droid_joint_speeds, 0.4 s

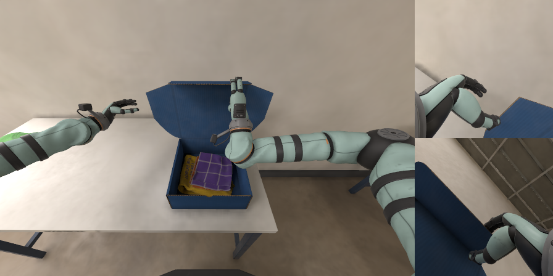R joints 86 49 -85 113 -8 -113 143, 579 -81 398, 100 0 1, -1 0 100, 44, tips 13 12 105, 18 68 105, 4 68 105. L joints 57 81 -56 97 130 8 41, 635 287 313, 47 -88 -9, -88 -48 0, 52, tips 13 -7 104, 17 -72 106, 4 -72 105. Torso joints 250. Base. Head 0 35. Camera 144 1 583, 75 0 -67, 0 -100 0

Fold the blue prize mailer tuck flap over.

[0.06, 0.03, 0.04, 0.01, 0.12, 0.10, -0.07, 0.46, 0.000, 0.000, 0.000, 0.000, 0.000, 0.000, 0.000, 0.000, 0.000, 0.00, 0.00, 0.00, 0.00, 0.00, 0.00, 0.00, 0.35, 0.000, 0.000, 0.000, 0.000, 0.000, 0.000, 0.000, 0.000, 0.000, 0.000, 0.000, 0.000, 0.000, 0.00, 0.00]
